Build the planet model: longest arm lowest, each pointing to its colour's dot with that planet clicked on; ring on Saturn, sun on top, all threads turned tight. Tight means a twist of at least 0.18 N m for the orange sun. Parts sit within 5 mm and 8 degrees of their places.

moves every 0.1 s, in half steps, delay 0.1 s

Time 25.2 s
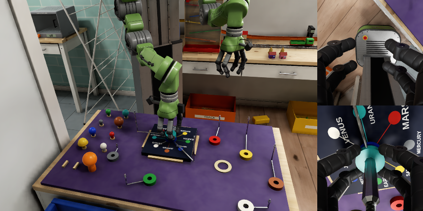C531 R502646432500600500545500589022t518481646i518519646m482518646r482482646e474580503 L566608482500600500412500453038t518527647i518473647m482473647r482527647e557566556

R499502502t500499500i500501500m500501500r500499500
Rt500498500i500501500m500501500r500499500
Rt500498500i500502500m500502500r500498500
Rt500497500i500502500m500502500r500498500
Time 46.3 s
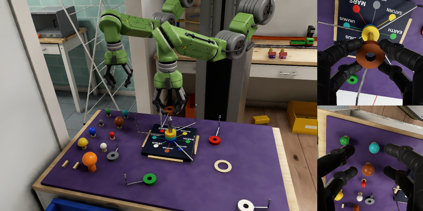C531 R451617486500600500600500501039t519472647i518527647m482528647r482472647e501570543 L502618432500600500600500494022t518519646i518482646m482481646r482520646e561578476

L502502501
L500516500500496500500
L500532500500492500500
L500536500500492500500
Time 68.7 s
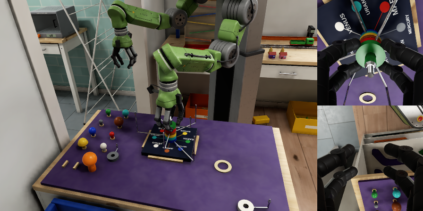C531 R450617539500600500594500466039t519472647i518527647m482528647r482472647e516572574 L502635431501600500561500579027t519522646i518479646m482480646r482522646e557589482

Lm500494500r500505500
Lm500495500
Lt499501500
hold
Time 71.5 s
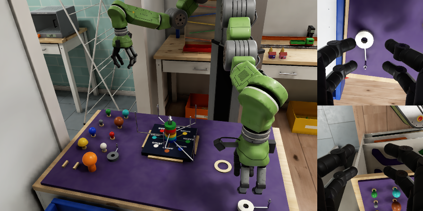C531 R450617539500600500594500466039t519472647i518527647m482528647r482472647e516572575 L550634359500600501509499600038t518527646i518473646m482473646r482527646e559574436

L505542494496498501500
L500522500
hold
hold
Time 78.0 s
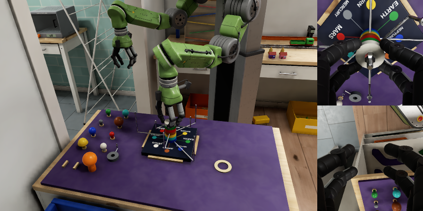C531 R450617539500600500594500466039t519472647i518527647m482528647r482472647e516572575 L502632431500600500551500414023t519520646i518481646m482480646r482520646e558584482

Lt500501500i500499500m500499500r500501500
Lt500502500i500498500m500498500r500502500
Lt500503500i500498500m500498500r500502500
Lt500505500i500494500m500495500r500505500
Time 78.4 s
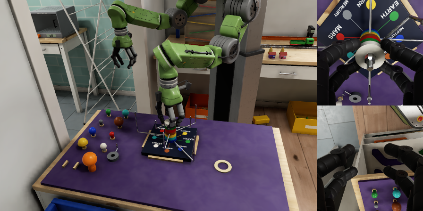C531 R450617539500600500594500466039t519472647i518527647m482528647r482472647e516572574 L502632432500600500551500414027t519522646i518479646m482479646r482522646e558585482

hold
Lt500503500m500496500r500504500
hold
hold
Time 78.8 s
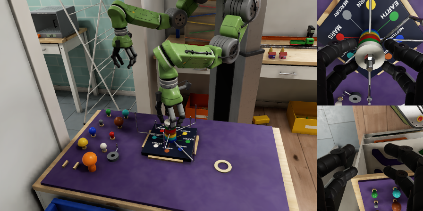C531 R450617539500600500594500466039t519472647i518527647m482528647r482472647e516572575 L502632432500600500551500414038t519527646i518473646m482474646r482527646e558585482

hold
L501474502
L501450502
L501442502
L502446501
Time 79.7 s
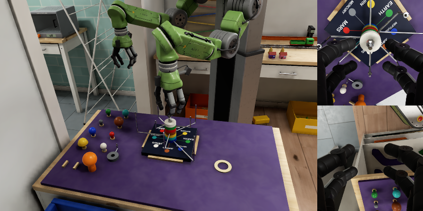C531 R450617539500600500594500466039t519472647i518527647m482528647r482472647e516572575 L502618432500600500551500414038t519527646i518473646m482473646r482527646e556578481

hold
L502498501 B500500502
B501498509
B502496520
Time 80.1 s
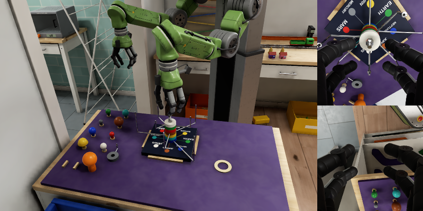C531 R450617538500600500594500466039t519472647i518527647m482528647r482472647e516572574 L502617431500600500551500414038t519527646i518473646m482473646r482527646e556578481

B503494531
B504493541
B505491550
B506489557
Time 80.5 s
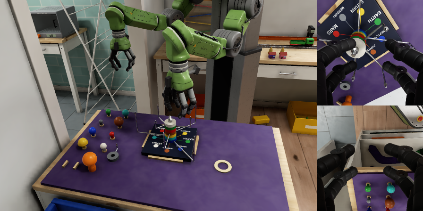C531 R449617529500600500597500476039t519472647i518527647m482528647r482472647e511572572 L512617427500600500560500420038t519527646i518473646m482473646r482527646e560578482

B507488564
B507487570
B508487575
B508486577
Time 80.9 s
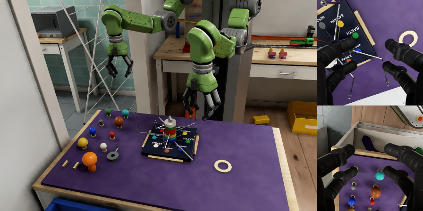C531 R448617512500600500600500493039t519472647i518527647m482528647r482472647e502572564 L528617423500600500572500431038t519527646i518473646m482473646r482527646e566578485

B509486579
B508486579
B508486578
B508486575
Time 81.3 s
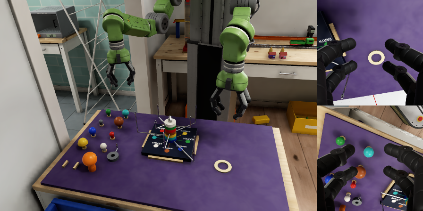C531 R454617487500600500598500520039t519472647i518527647m482528647r482472647e492572553 L554617422500600500588500453038t519527646i518473646m482473646r482527646e574578492

B508487571
B507488565
B506490559
B505491552
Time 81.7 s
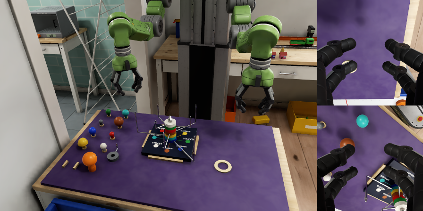C531 R462617469500600500592500540039t519472647i518527647m482528647r482472647e486572541 L574617426500600500596500472038t519527646i518473646m482473646r482527646e579578499

B504492542
B503494532
B502496522
B501498512
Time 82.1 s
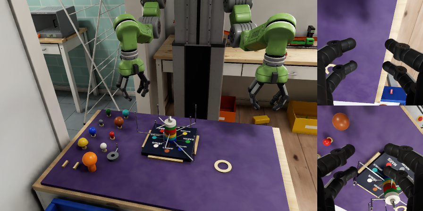C531 R469617459500600500586500550039t519472647i518527647m482528647r482472647e484572533 L585617430500600500599500484038t519527646i518473646m482473646r482527646e582578503

hold
hold
hold
R490490482500494500500
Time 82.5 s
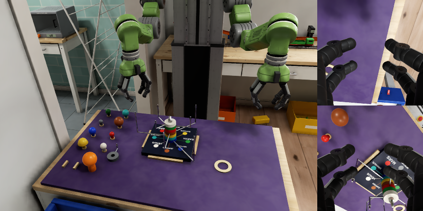C531 R470617458500600500586500552039t519472647i518527647m482528647r482472647e484572532 L586617431500600500599500485038t519527646i518473646m482473646r482527646e582578504

R479484458500484500500
R466496427500470500500
R454514403500458500500
R447524393498448501500
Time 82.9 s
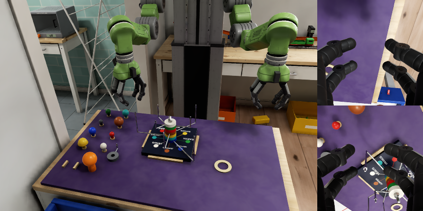C531 R465616447500600501576499565039t519472647i518527647m482528647r482472647e481570522 L586617431500600500599500485038t519527646i518473646m482473646r482527646e582578504

R447532393496442501500
R451544398496440501500
R455558407496444501500
R467570431496454501500
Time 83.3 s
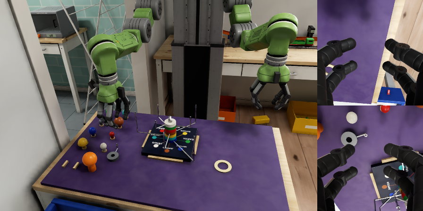C531 R453625423500600502542498591039t519472647i518527647m482528647r482472647e474566500 L586617431500600500599500485038t519527646i518473646m482473646r482527646e582578504

R478576454496466501500
R489564476496480501500
R495544491496490501500
R498522501
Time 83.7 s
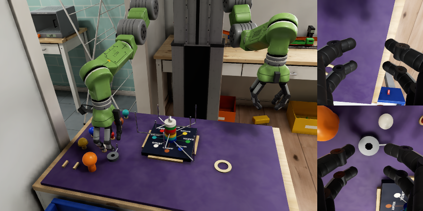C531 R449639414500600501522499598039t519472647i518527647m482528647r482472647e470564487 L586617431500600500599500485038t519527646i518473646m482473646r482527646e582578505

hold
R501500504
hold
R501504502
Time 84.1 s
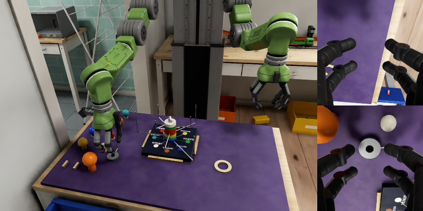C531 R449641414500600500521500598039t519472647i518527647m482528647r482472647e470565487 L586617431500600500599500485038t519527646i518473646m482473646r482527646e582578505

R501526502
R501546502
R501548502
R501540502t500503500i500497500m500497500r500503500
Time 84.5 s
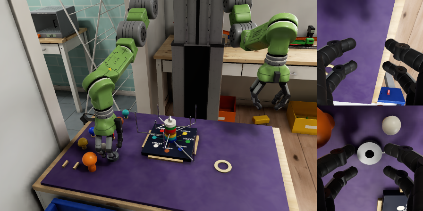C531 R449648414500600501521499598039t519472647i518527647m482528647r482472647e470565486 L586617431500600500599500485038t519527646i518473646m482473646r482527646e582578504

R501526502t500509500i500491500m500491500r500509500
R501512502t500504500i500498500m500497500r500502500
Rt500505499i500492498m500492498r500508498
Rt500508497i500488496m500488496r500512496
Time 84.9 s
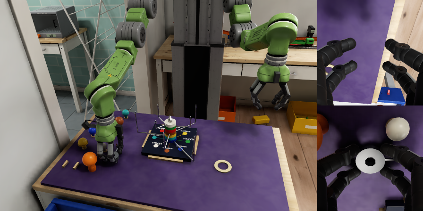C531 R449653414500600500521500598028t519478647i518522647m482522647r482478647e469566484 L586617431500600500599500485038t519527646i518473646m482473646r482527646e582578504

Rt500506498i500490497m500491497r500510497
Ri500492498m500493498r500508498
Rt500505499
hold
hold
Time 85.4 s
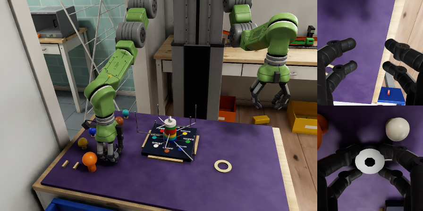C531 R449654414500600500521500598023t519480646i518519646m482519646r482480646e469566484 L586617431500600500599500485038t519527646i518473646m482473646r482527646e582578504

R501484504
R501466504
R506440505
R512416507
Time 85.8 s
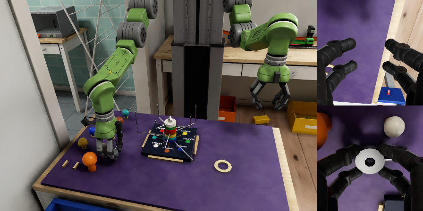C531 R449649414500600500521500598023t519480646i518520646m482519646r482480646e470566486 L586617431500600500599500485038t519527646i518473646m482473646r482527646e582578504

R533402513t500506498i500491497m500492498r500509497
R554402519
R577418527502502499500
R593436533
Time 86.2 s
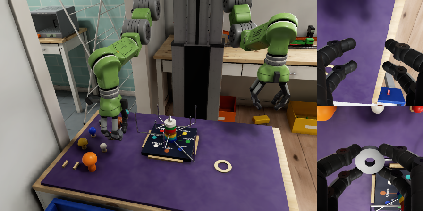C531 R456631416499600499521501598023t519480646i518519646m482519646r482480646e474565492 L586617431500600500599500485038t519527646i518473646m482473646r482527646e582578504

R605454536502502499500
R610464538501502498500e542496535 Le499502498
R610472538
R607476537
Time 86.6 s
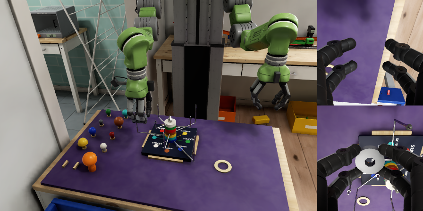C531 R480619424500600499523501597023t519480646i518519646m482519646r482481646e483566501 L586617431500600500599500485038t519527646i518473646m482473646r482527646e582578504

R596484534502502499500
R582494530
R556506521
R531514512
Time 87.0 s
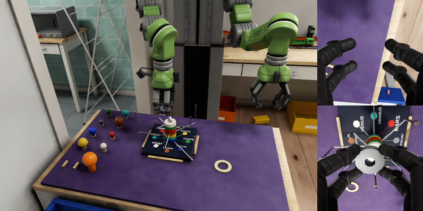C531 R499617431499600500524500597023t519480646i518519646m482519646r482481646e490566506 L586617431500600500599500485038t519527646i518473646m482473646r482527646e582578504

R512510505
hold
hold
hold
hold
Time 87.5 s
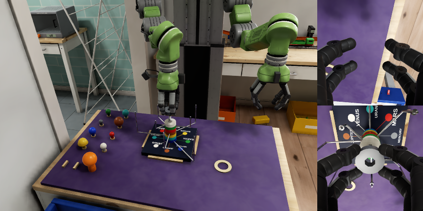C531 R502618432500600500524500597023t519480646i518519646m482519646r482481646e491567507 L586617431500600500599500485038t519527646i518473646m482473646r482527646e582578504

R501516504
R501534504
R499538502
R499532502
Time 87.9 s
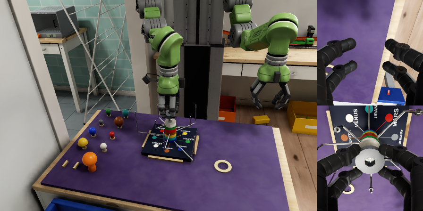C531 R502622432500600500524500597023t519480646i518519646m482519646r482481646e491569507 L586617431500600500599500485038t519527646i518473646m482473646r482527646e582578504

R499526502
R499520502t499504498i500493498m500494498r500507498
R501512502t500501500i500498500m500498500r500502500
R501504502t500499500i500501500m500501500r500499500
